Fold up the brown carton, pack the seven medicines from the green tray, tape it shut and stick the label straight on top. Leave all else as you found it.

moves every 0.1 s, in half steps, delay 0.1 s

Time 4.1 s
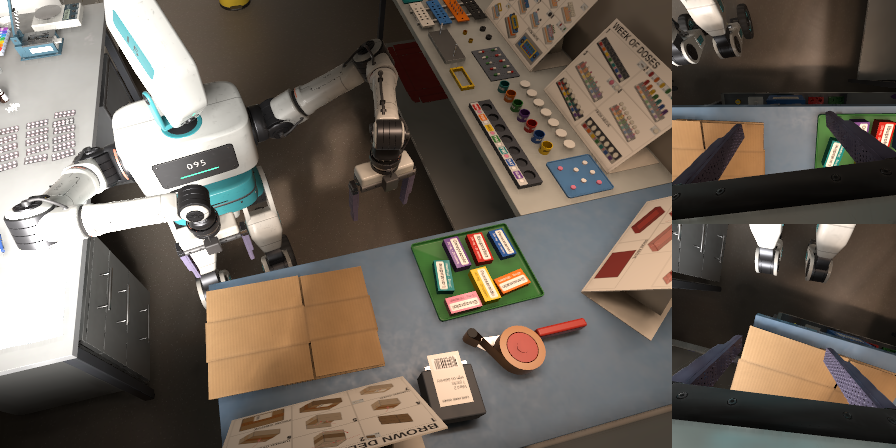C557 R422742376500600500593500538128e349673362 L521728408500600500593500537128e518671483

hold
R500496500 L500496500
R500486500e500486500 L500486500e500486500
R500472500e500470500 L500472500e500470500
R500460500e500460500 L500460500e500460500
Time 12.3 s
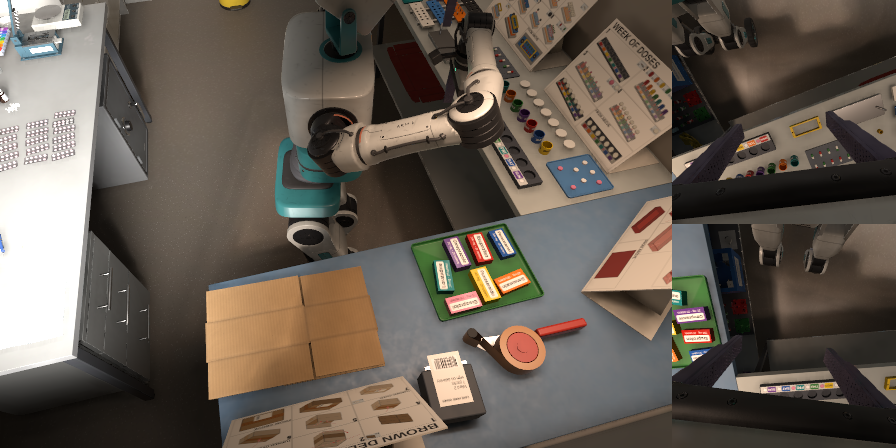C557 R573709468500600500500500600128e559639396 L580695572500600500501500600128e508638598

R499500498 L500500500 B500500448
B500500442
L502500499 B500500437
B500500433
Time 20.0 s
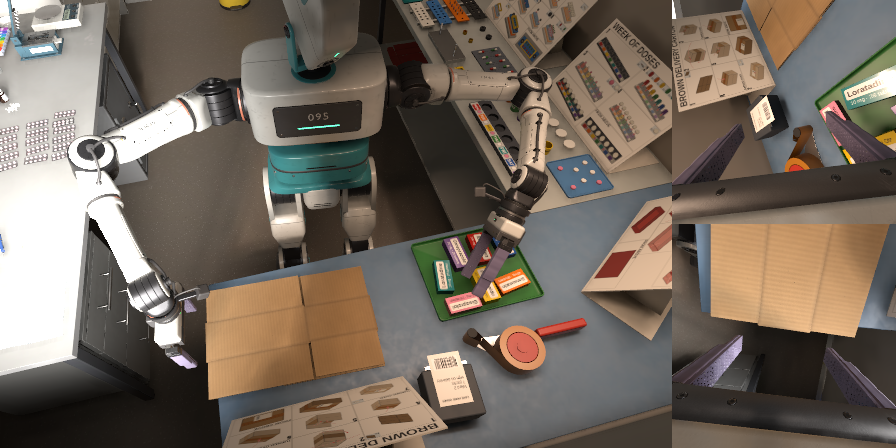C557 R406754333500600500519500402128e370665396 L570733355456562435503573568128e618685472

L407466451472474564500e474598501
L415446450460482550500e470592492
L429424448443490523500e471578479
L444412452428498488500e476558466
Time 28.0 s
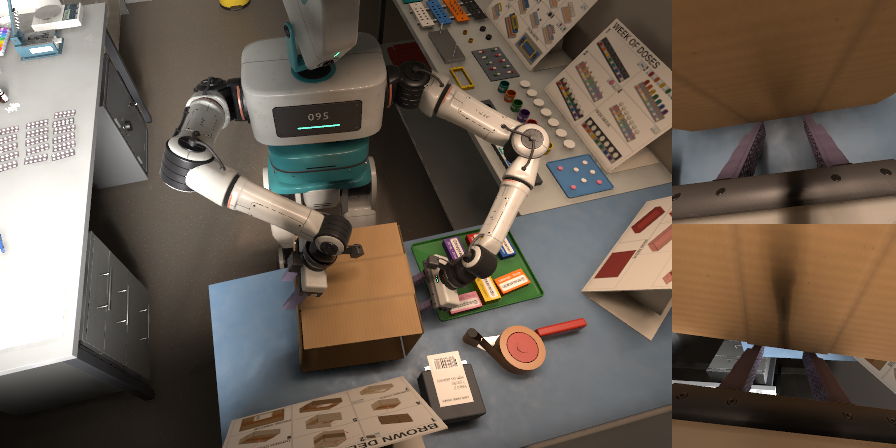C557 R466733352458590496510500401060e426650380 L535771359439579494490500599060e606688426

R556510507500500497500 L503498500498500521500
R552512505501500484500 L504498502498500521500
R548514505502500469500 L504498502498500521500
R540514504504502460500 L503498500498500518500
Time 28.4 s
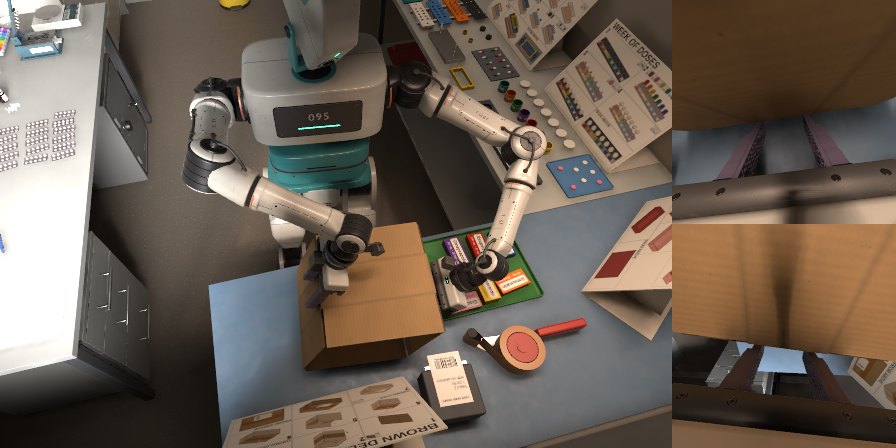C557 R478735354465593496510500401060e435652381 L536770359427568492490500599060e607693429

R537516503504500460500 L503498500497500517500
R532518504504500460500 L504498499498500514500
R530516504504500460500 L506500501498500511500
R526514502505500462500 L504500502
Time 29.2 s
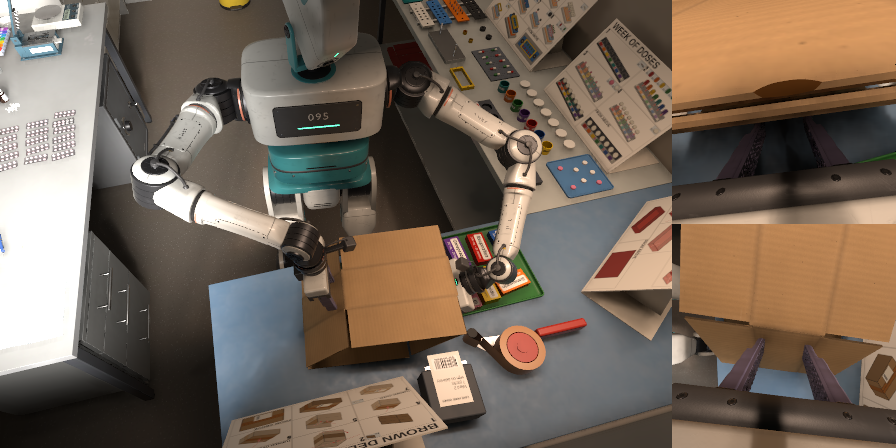C557 R491741355522598502510500401060e408661378 L538770360419558492490500599060e607698431

hold
hold
hold
hold
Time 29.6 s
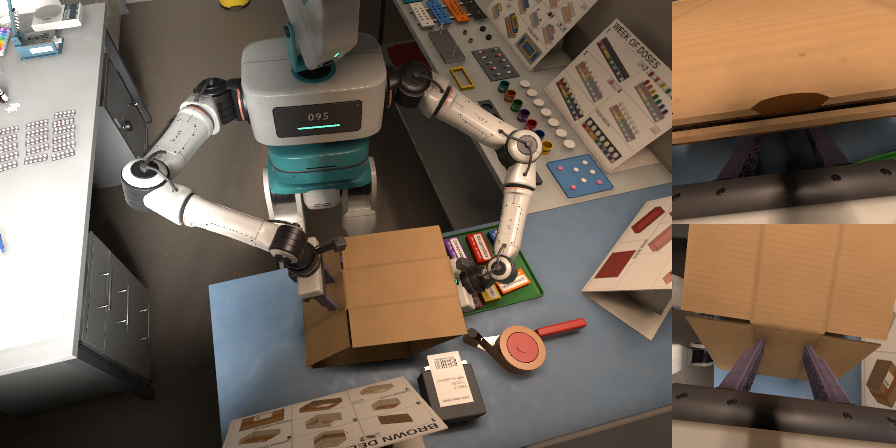C557 R491741355528596502510499401060e402663379 L538770360419558492490500599060e607698431

R483502497502500486500 L510488500499500506500
R468504496503500473500 L521476502498500511500
R459506497504500468500 L524468503499500513500
R464504498506500467500 L521464502499500513500
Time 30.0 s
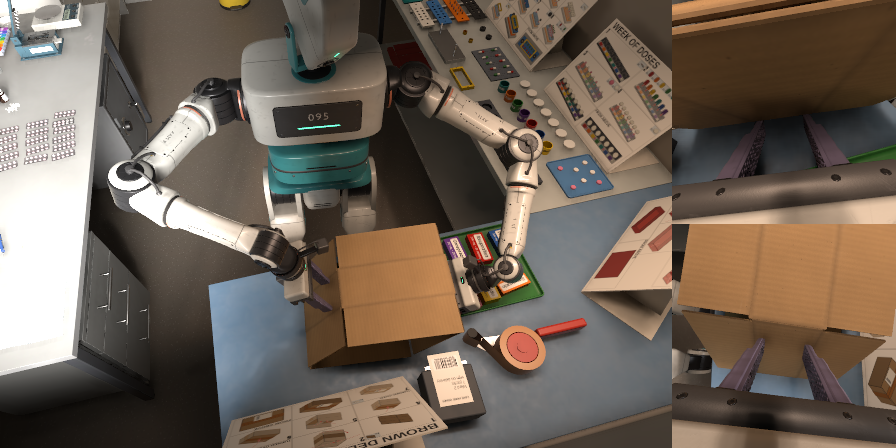C557 R487742354540591504510499401060e394667381 L541767360416553491490500599060e608698433

R469504498504500468500 L520462503499500513500
R470504496504500468500 L514460502498500514500e506490505
R470504496504500468500 L508460501498500514500
R470502496504500468500 L504462499499500513500
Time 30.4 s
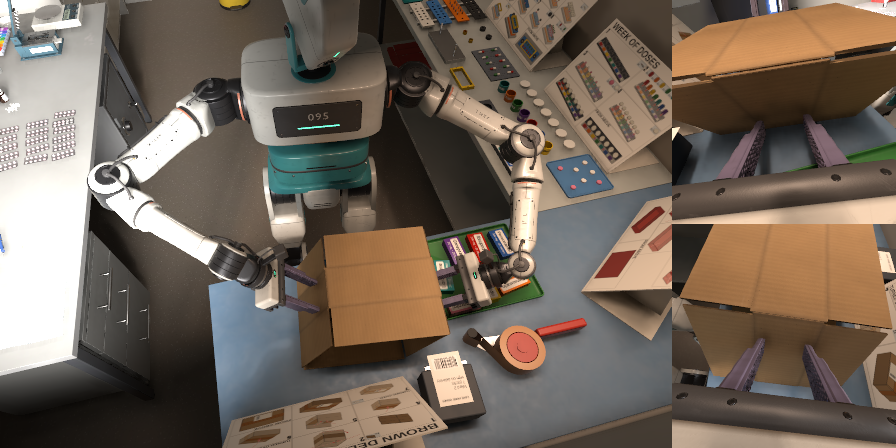C557 R480743354562578506510500401060e377677389 L544758360411545491490501599060e609697435

R473502497504500468500 L500464500499500513500
R476504497504500468500 L496464501499500513500
R476504497502500469500 L488468501499500513500
R476502497502500469500 L484470499499500513500
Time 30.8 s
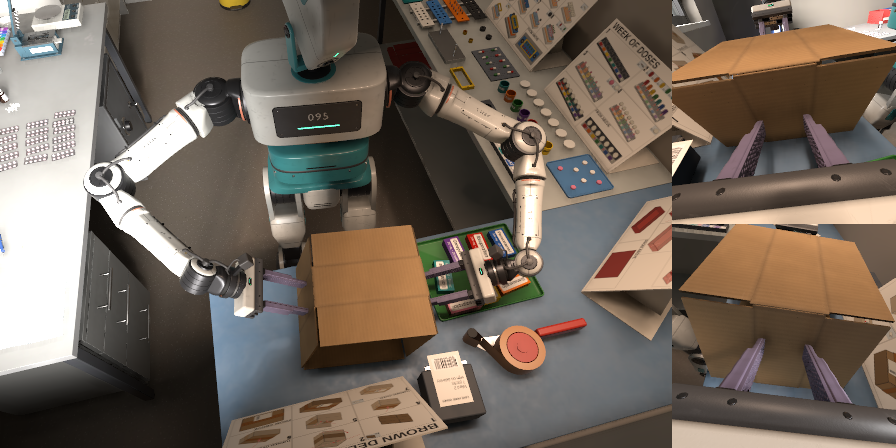C557 R474743353579561508510500401060e368687398 L544750360407536490490500599060e610696436

R477502499504500468500 L480474497498500514500
R479502498504500468500 L476478497498500514500
R479502498502500469500e495532518 L473486497499500513500
R479502498502500469500 L470490496499500513500
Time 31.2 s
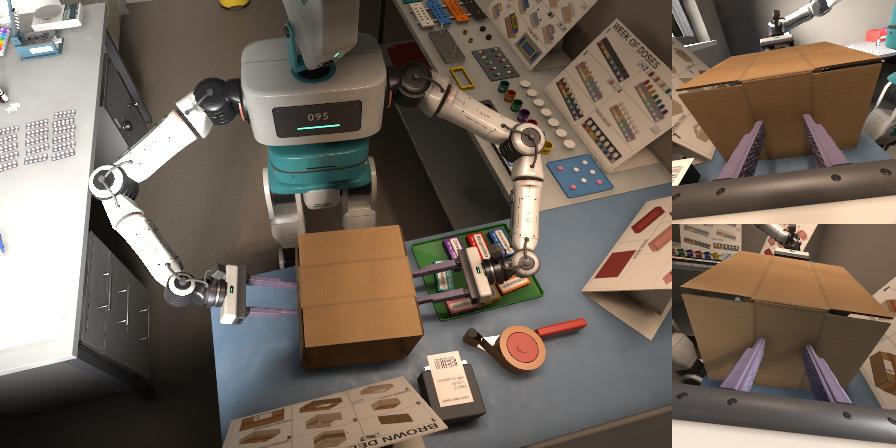C557 R469743353591540509510500401060e364696404 L539745360404526490490500599060e609698436

R479502498504500468500 L470496496499500513500
R482502498504500470500 L472500498498500511500
R490500500502500482500 L482500498499500508500
L493500500
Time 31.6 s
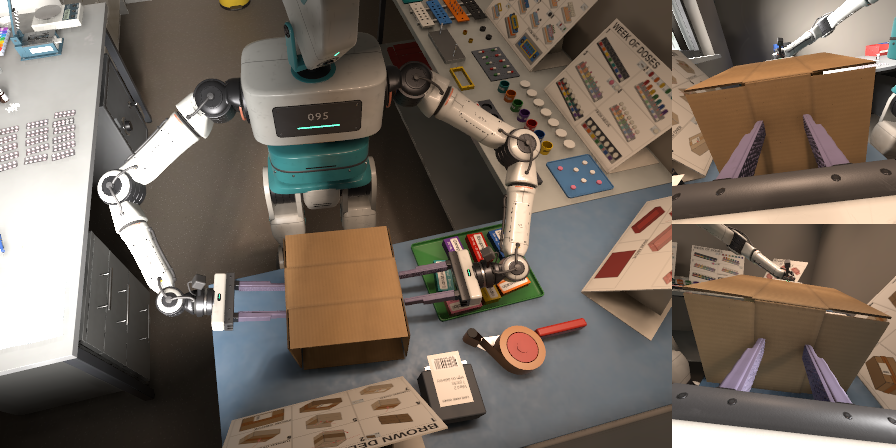C557 R464744352598519510510500400060e365704407 L533744359402518490490500599060e608701435

hold
hold
hold
R506502501 L497500500
R508502501 L494500499
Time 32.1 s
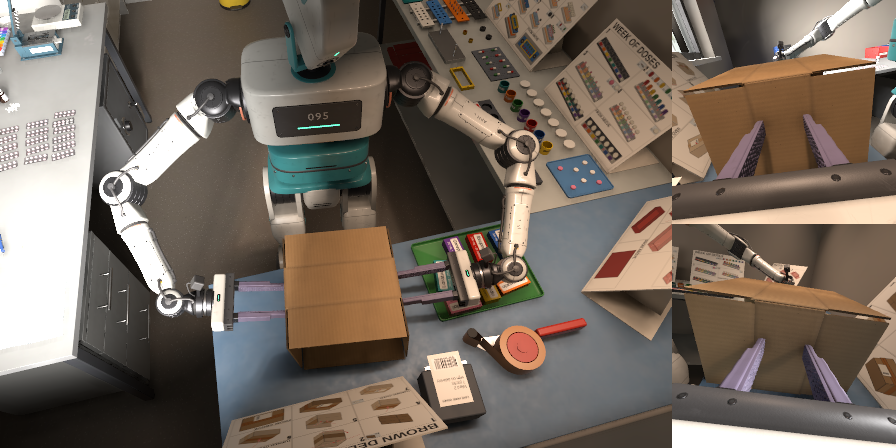C557 R465743352598517510510500401060e365705408 L533744359402517490490500599060e607701434

R508500501 L494500499
R507498503 L494498499
R508490501504500499500 L494490499504500499500
R507478500510500500500 L494478499508500501500
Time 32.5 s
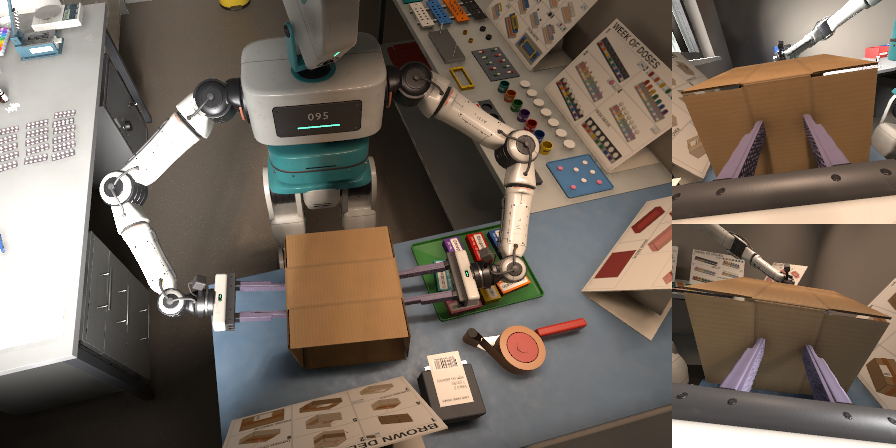C557 R465744352598518510510500401060e365705407 L533744359402517490490500599060e607701434

R506464498518500502500 L493464497518500502500
R506454498527500503500 L494456495528500505500
R507454495533500501500 L494454492533500506500
R508458494536500502500 L494458492536500506500
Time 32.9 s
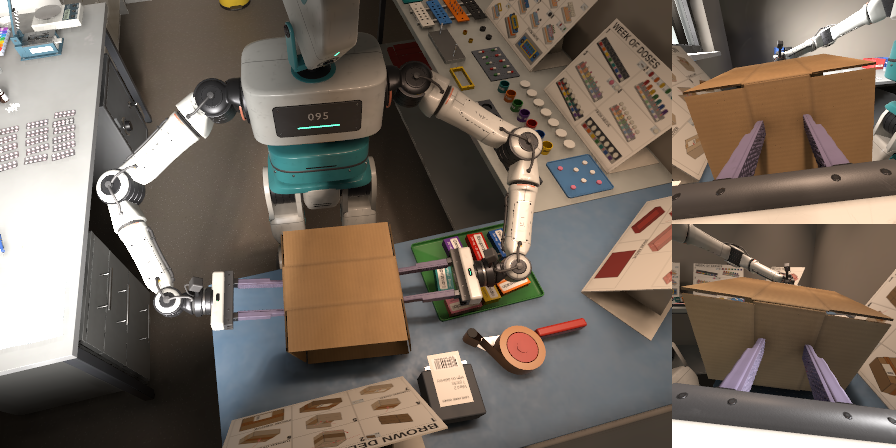C557 R465737352598518512510513401060e365702406 L533737359402517492490487599060e608698433

R508464494538502502500 L495464493536500506500
R507466495537502501500 L494468495536498506500
R507472495537502501500 L493472493537498508500e496486483
R507476495537502501500 L493476493537498508500
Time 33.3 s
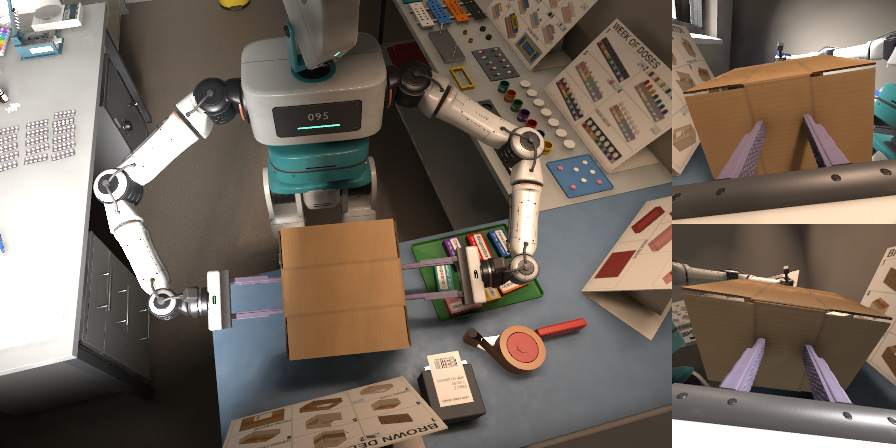C557 R466729350598515516509540409059e366699404 L533729357401515496491461591060e607696431

R508480494537502501500e508488487 L493480493537498508500
R507482495537502501500 L494482495537498508500
R507486495537502501500 L494488495536496506500
R507492495537504501500 L494492495536496506500
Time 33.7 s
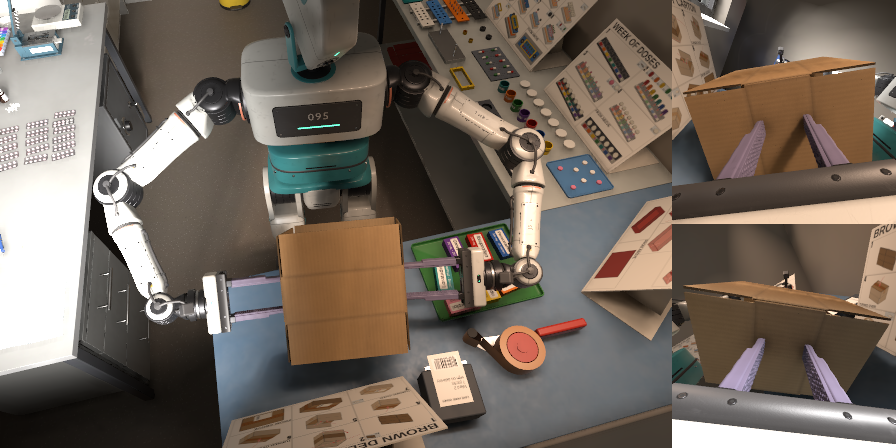C557 R466725349598510518508563423060e367697401 L533725356401510499492436577060e606694428

R508496497538504502500 L494496495536496509500
R506500498538504502500 L493500493536496509500
R506506498537504501500 L492506496537496508500
R506510498537504501500 L492508496536494506500
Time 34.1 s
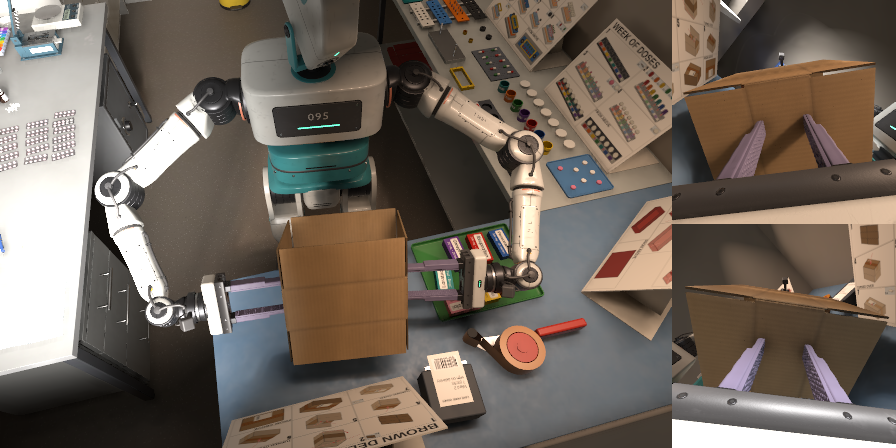C557 R466724348598506518506582444059e368698400 L533724355400505498494418557060e605695426

R506512498538504502500 L493512497536494506500
R507516500537506503500 L493518497537494508500
R507522500537506503500 L493524497539494507500
R507528500537506503500 L493526497538494505500
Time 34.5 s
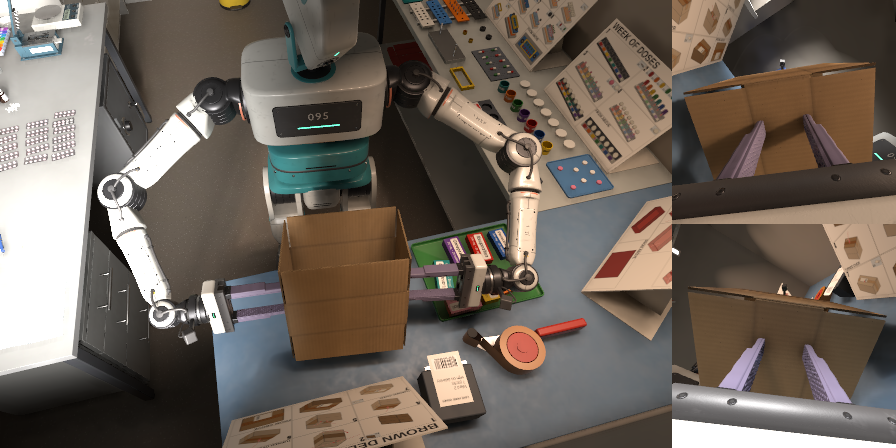C557 R466727347599502515503595468059e369699400 L533727354400502495497405532060e604696426

R507532500536506502500 L493532500535494505500
R507534503532504504500e505506497 L493536500532496504500e494506495
R507528503524502503500e507504495 L493530500524496503500
R507522503513502501500e507506495 L493522497513498501500
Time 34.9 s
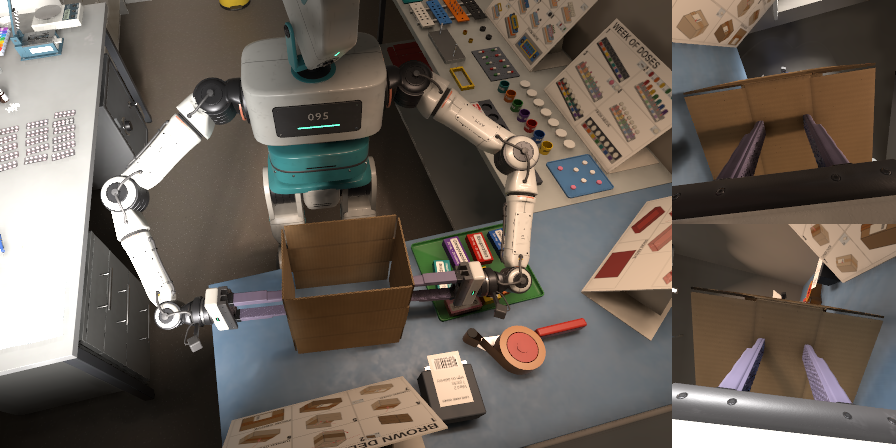C557 R466734347599500511501600494059e370701400 L532734354400500491499400506060e604698426

R505514504506500501500 L493514500506500501500
R507508503 L493508500
hold
R507502503 L494502499
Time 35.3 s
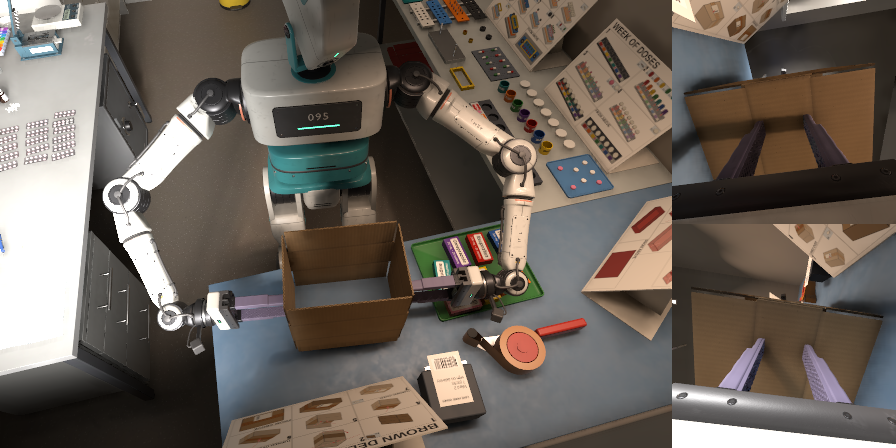C557 R466737347600500510500600500060e370702400 L532737354401500490500400500060e603700425

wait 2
R501502502500500500516 L500502500500500500540
R494500502498500501500 L507496503500500500540
R486490505484500499500 L511460509500500500540
R480480507470500496500 L516420516500500500540
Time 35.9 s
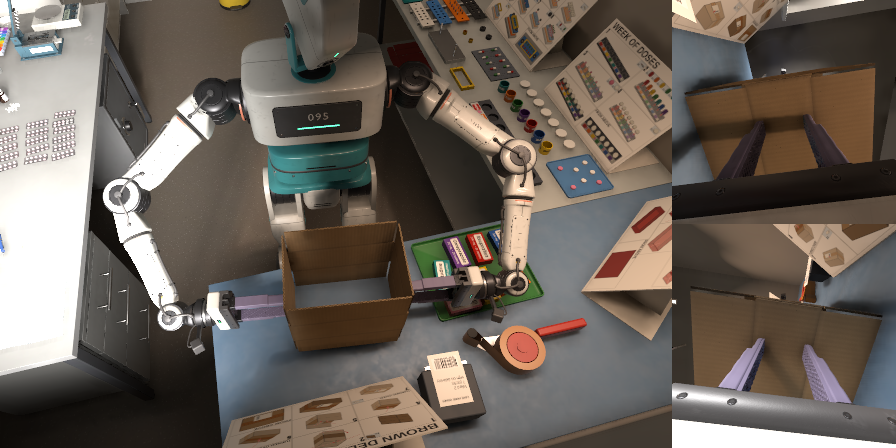C557 R466738347600500510500600499063e370702400 L533737354400500490500400500060e603699425

R485478510463500497500 L510402517500500500540
R495478511463498497500 L500402517500500497540
R499476508463498497500 L489402515502500482530
R499476508462500495500 L480404514505500465500
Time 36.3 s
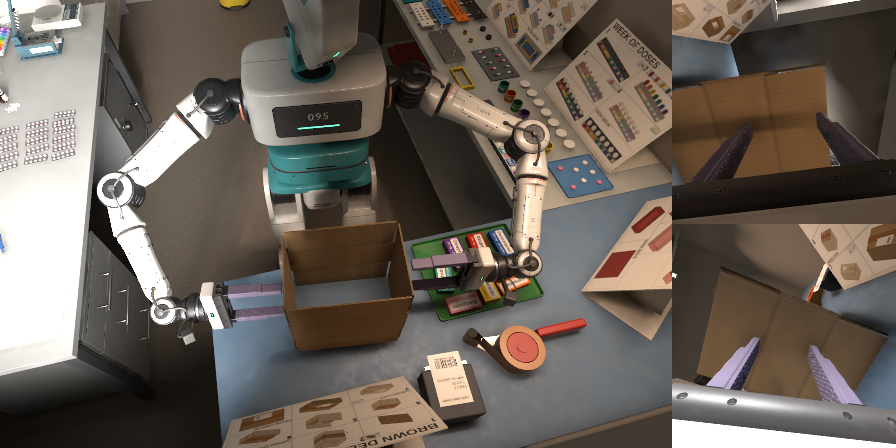C557 R463733349599500510502597475076e366701403 L535718357401501490499400500100e610690433

R498476511462500495500e490500510 L474414516504500458500e515424524
R498478511463500497500e486492512 L473430514504500458500
R499478508463500497500e486490512 L478464513506500457500
R499476508462500495500e488494511 L478494513506500457500
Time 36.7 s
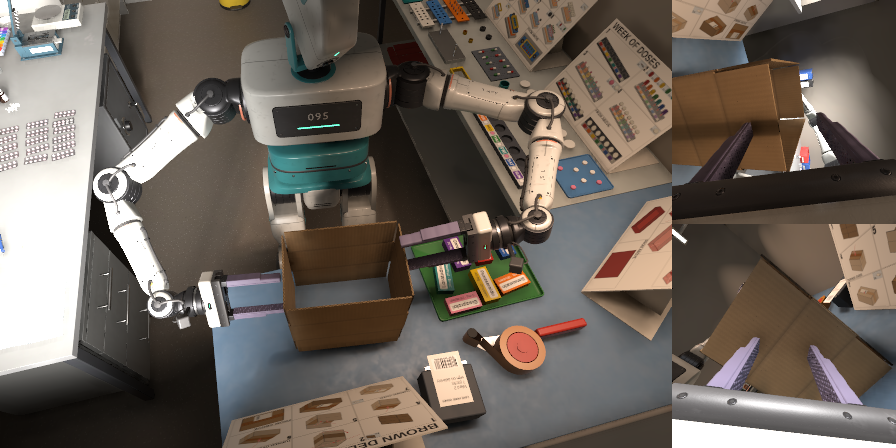C557 R463728351599500510505585448076e364700406 L529699360405530490470405497100e614674439

R500478510462500495500e490496510 L476510515506500457500
R498478511465500495500 L478514513504500458500
R498476511465500495500 L479516515504502458500
R500478510463500497500 L480516514506502457500
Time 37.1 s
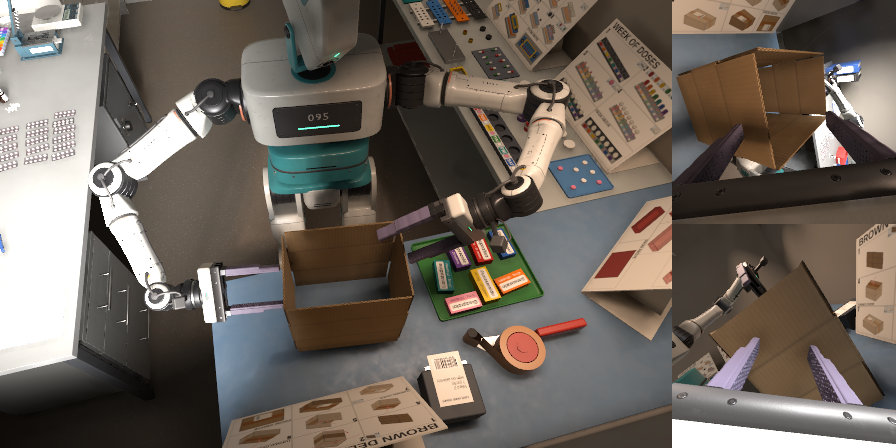C557 R463723353600500510507567426076e361698409 L525700363420560491441420494128e612665437

R499478508463500497500 L483518514506500457500
R497476510463498497500 L483518514504498458500
R498478511463498497500 L486520515504500458500e459440466
R500478510462500495500 L487522516506500457500
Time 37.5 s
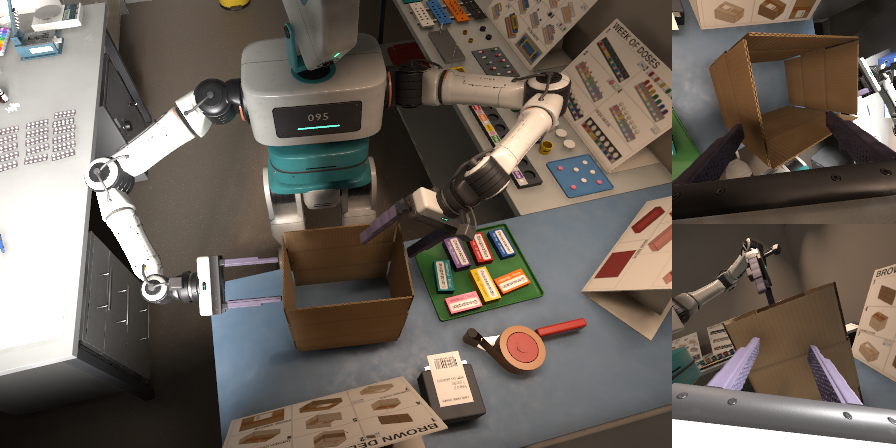C557 R462718355599501510509544410076e359697411 L521704367444583494418444492128e605654429

R500478510464500494500 L489522515506500457500
R498478511465500495500 L492522516505500455500
R498476511463500497500 L493524515503500456500
R499478508465500495500 L493522515504500460500
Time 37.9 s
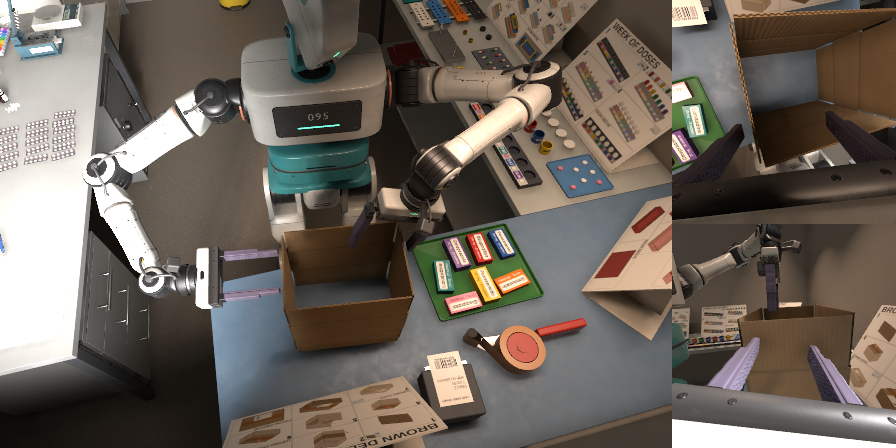C557 R462713358599500510510517402076e357696414 L519709370474597498404474490128e593642421

R499486506479500498500 L497514510503500476500
hold
L501500502
hold
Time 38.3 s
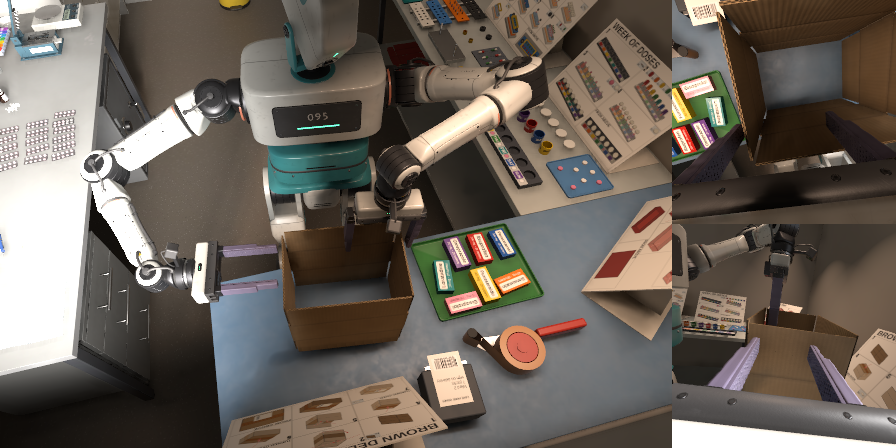C557 R462710359600500510510500400076e356696415 L518712372494600499401493490128e583636416

hold
hold
hold
L497500500
L497500500502500499500
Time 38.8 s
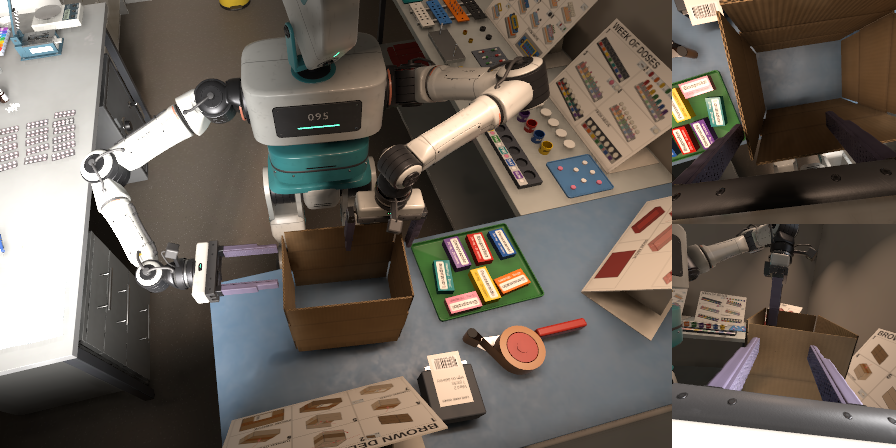C557 R462710359600500510510500400076e356696415 L518712372493600499401493490128e583636416

hold
hold
hold
R507500500500498500500 L491500509500514500500
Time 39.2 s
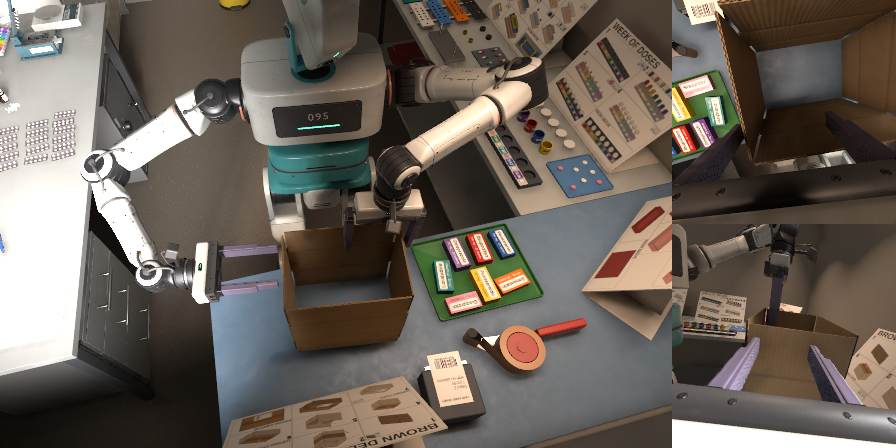C557 R462710359600500510510500400076e356696415 L517712372493600500401493490128e583636416

R514500500 L484500516498524501500
R513502501 L488500514500522500500
R511500502 L494500509501516502500
R513500501500500503500 L492498503501510504500
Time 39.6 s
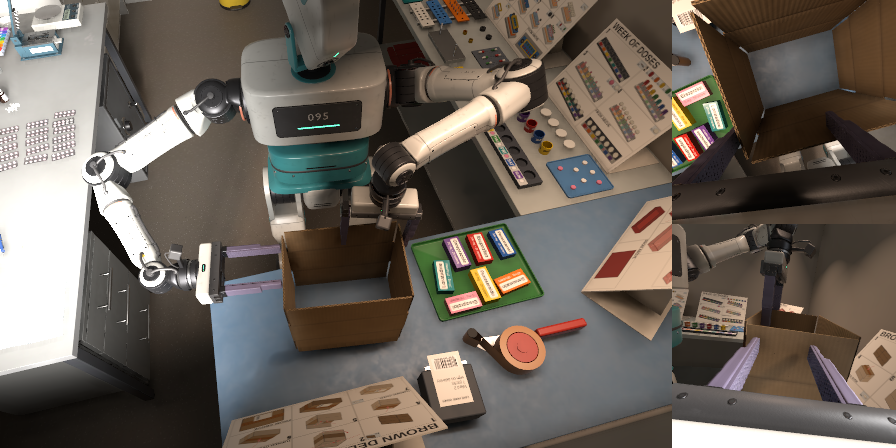C557 R464710359599500511511500401076e357697414 L515712374493600500400493503128e582636415

R516500501499500506500 L487494499500504510500
R525504504499500513500 L476492497501500522500
R535508505498500518500 L469490495502496530500e529520509
R538512505497500520500 L469496490501490529500
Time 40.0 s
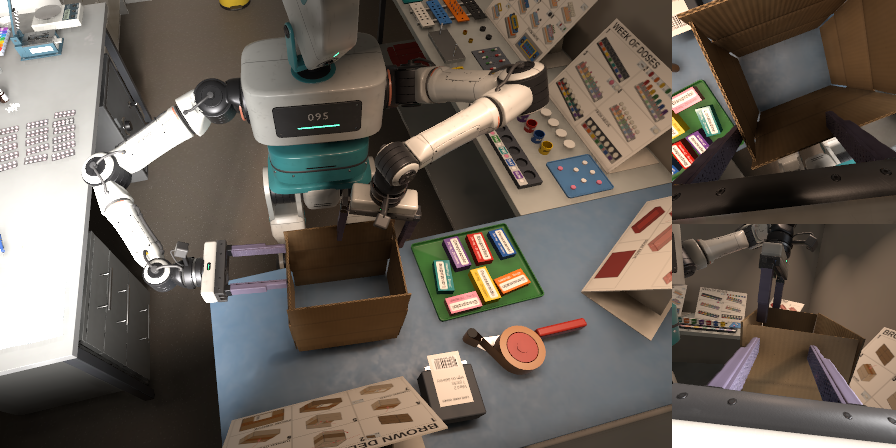C557 R467710359599505511511500401076e357696413 L512711375485599501401485507128e585639415

R536518506497498520500 L467506484499482523500
R533524506498498521500 L467518484499478513500
R531528505498500521500e513482476 L470526485499480506500
R525530504498500518500e511484480 L475534488501488494500
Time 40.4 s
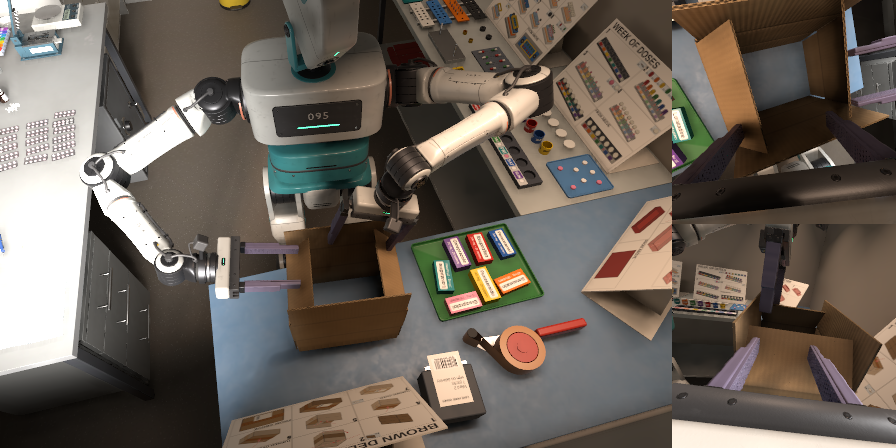C557 R474713360597521511511500401075e359692409 L506711372471596498404471495128e588641416

R520528503499500516500 L481538494503496483500
R514526502499500513500 L485540496503500476500
R510528503499500513500 L488542496503500473500
R506528501499500513500 L492544499503500473500
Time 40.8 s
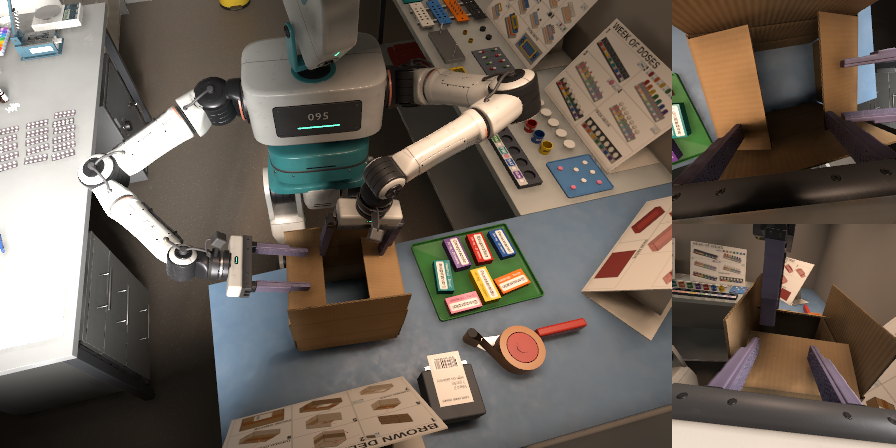C557 R478718360594533510511500401076e361690406 L502718371483598498402483489128e578639410

R504528499499500513500 L494542499503500476500
R502520499500500510500 L499528498500500486500
L499512498499500496500
hold
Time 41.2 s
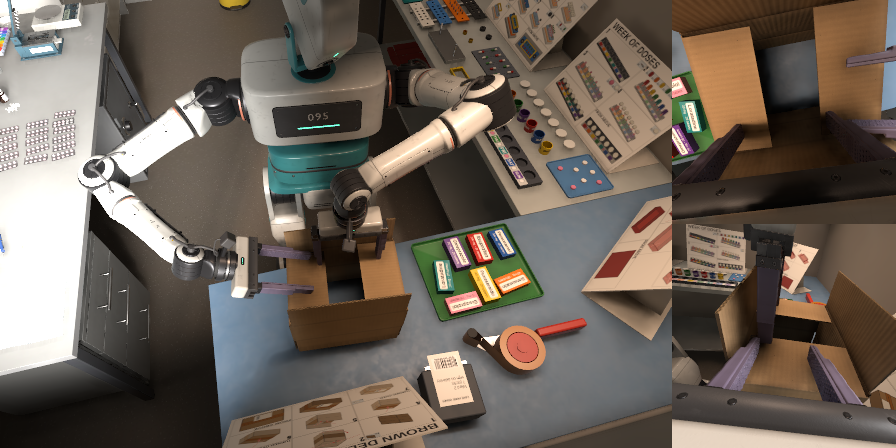C557 R479722360591540510511500401076e362688404 L501725371501600500401501489128e565637404

hold
R491460491500496500500 L498506501500498503500
R484414484500494500500 L498508504500496503500
R484392474 L499508506501496502500
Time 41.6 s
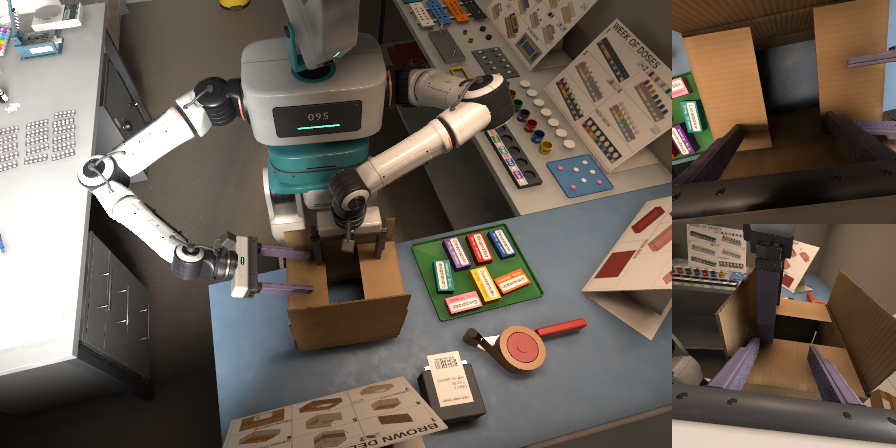C557 R479720360591540511512500401076e362687404 L501725371501600500401501489128e564637404

R487400465e513462481 L499510506501496502500
R499430437e534468461
R514462409
R533484398501500504500
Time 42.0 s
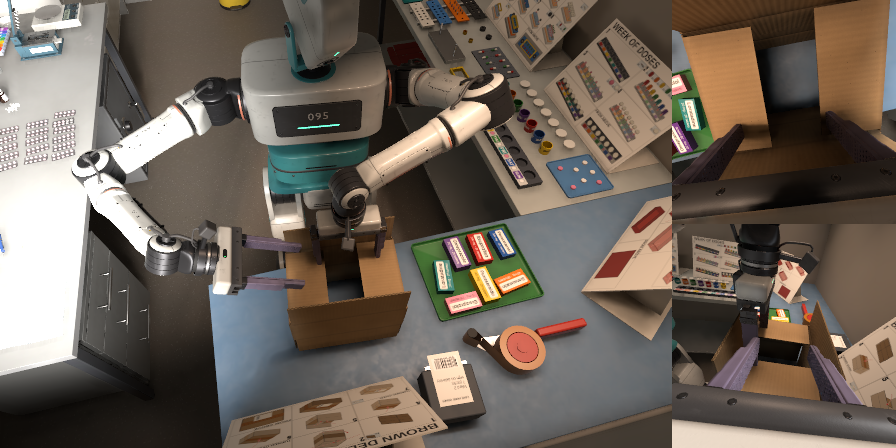C557 R476699351591541512513500401076e366680399 L501725372501600500401501488128e564637404

R548492402499500508500
R565498412496500512500
R574506421497502517500
R574506428497502517500
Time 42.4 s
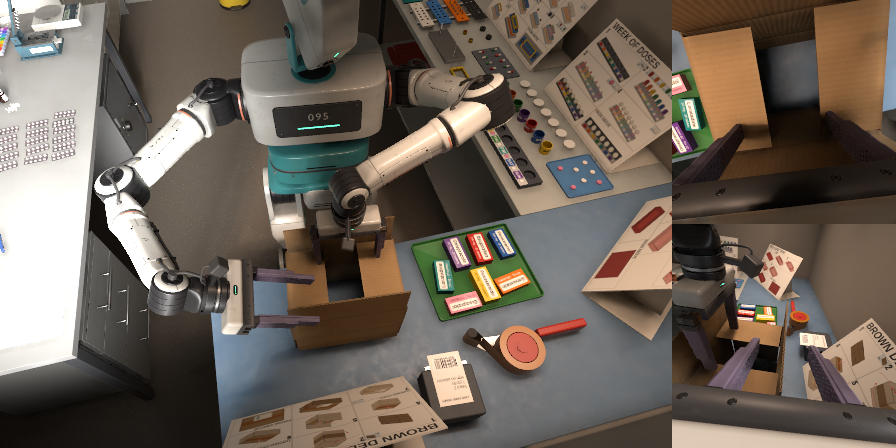C557 R486696331588546513515500401076e386676384 L501725372501600500401501488128e565637405

R569506434496502515500
R551518454496502512500
R523536484
R499542516504506502500
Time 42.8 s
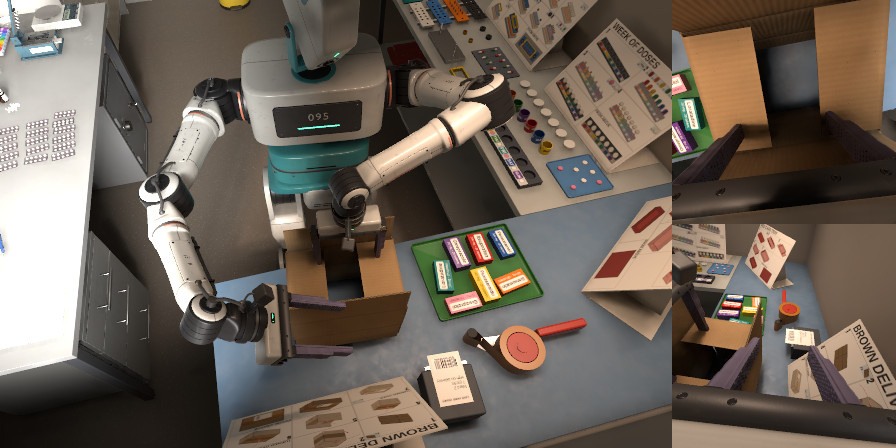C557 R500698318582555513515500401076e412671376 L501725372501600500401501488128e564637405

R488532545511510502500
R484522558517514503500e417504517
R485526552520514503500e434502517
R488534545521512502500
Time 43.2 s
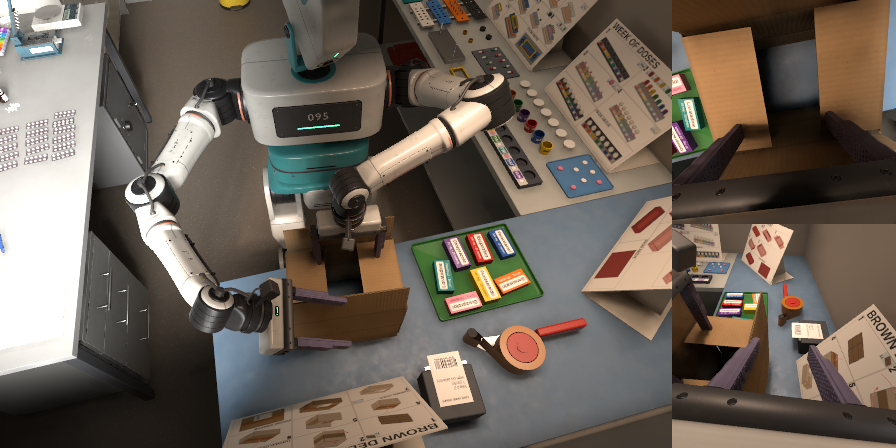C557 R499704325582556510507508401075e399674379 L501725372501600500401501488128e565637405

R490542541520510503500
R491550536519508506500
R492554530519508506500
R492556523518510505500
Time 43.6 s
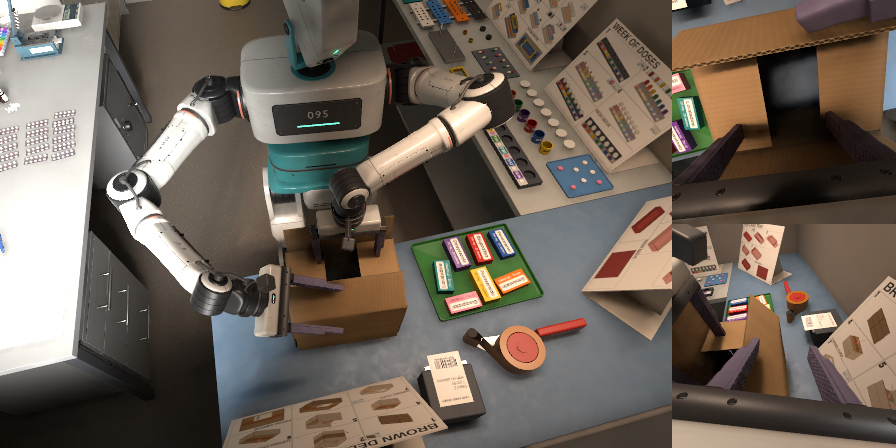C557 R496711334583555511498523403076e390676382 L501726372500600500401500488128e565636404

R491558519516512506500
R492560513516512506500
R493560507516512506500
R493550507513508505500e495508503 L502480499
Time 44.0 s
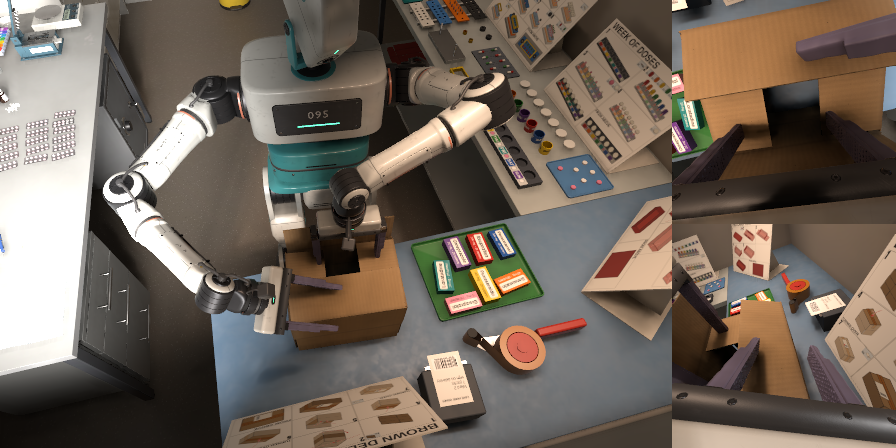C557 R495720338583555511488536407076e386680384 L501726372500600500401500488128e565636404

R495530506 L500434500
L500400503
R498508504 L499388506
L496402522e497464537
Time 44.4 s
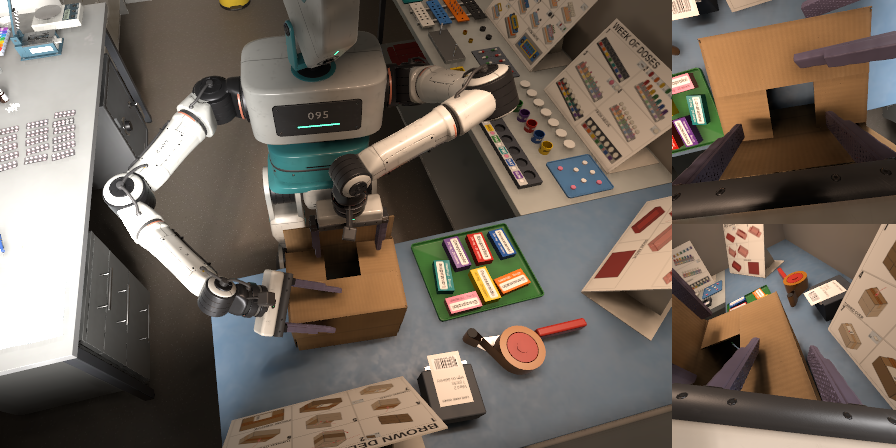C557 R494726339583555511484542411076e385681385 L501713372500600500401500487128e565632408

L489430547
L486464564
L486500566
L489530547
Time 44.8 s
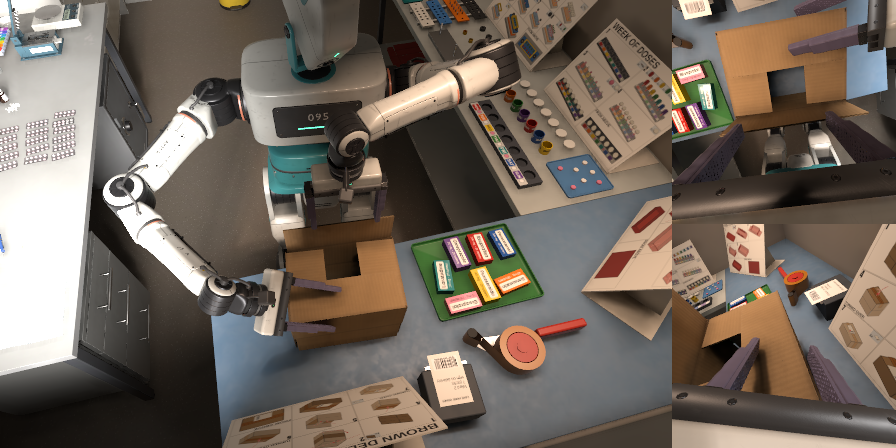C557 R494726340583555511484542411076e385682385 L499697381500600500401500487128e566625415

L498546514
L504544478
L506526447
L509512437
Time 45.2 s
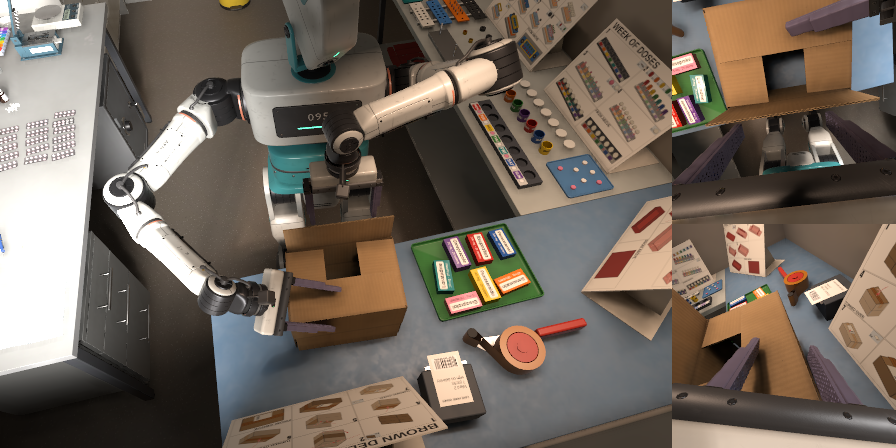C557 R494726340583555511484542411076e385682385 L498705385500600500401500487128e566626414

L510512444
R500508500 L507520451
L507526454
L506530459
